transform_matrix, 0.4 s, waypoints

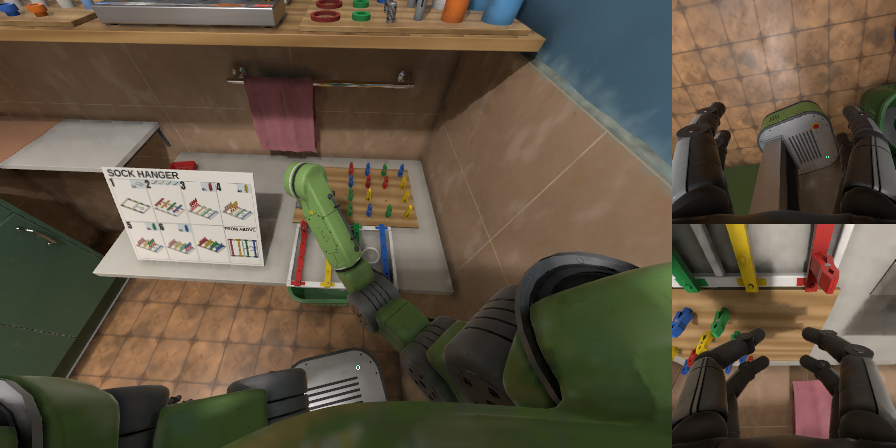R 591 -50 918, 51 -11 -85, 22 98 0, 40, tips 19 -28 147, 18 28 147, -18 27 146, -18 -26 146. L 83 440 684, 0 0 -100, 91 -42 0, 126, tips 18 74 147, 18 -74 147, -18 -74 147, -18 74 147. Base. Head -12 54. Camera 103 -13 1472, 57 -12 -81, -20 -98 0
right matrix: -0.833 0.219 0.508 0.591 0.188 0.976 -0.112 -0.050 -0.520 0.002 -0.854 0.918; gripper: 0.040; thumb: 0.019 -0.028 0.147; index: 0.018 0.028 0.147; middle: -0.018 0.027 0.146; ring: -0.018 -0.026 0.146
left matrix: 0.422 0.907 0.004 0.083 0.907 -0.422 -0.001 0.440 0.000 0.004 -1.000 0.684; gripper: 0.126; thumb: 0.018 0.074 0.147; index: 0.018 -0.074 0.147; middle: -0.018 -0.074 0.147; ring: -0.018 0.074 0.147
base: 0.000 0.000 0.000
head: -0.202 0.949

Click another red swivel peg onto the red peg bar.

right matrix: -0.827 0.239 0.509 0.677 0.204 0.971 -0.123 -0.186 -0.523 0.002 -0.852 0.919; gripper: 0.042; thumb: 0.018 -0.029 0.147; index: 0.018 0.029 0.147; middle: -0.018 0.029 0.147; ring: -0.018 -0.029 0.146
left matrix: 0.422 0.907 0.004 0.083 0.907 -0.422 0.000 0.440 0.002 0.004 -1.000 0.684
